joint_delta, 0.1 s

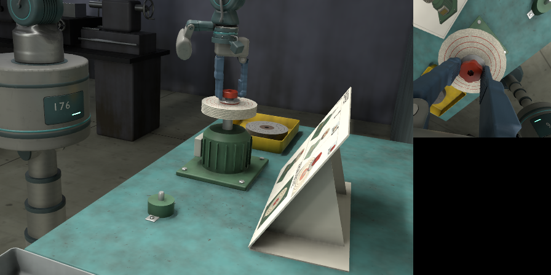R joints -13 46 80 -1 53 -121, 667 143 220, 1 -1 -100, -71 -70 0, 43. Torso joints 338. Camera 1328 -778 489, -57 75 -33, 78 62 5

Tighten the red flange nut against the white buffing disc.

R493495511507493813490
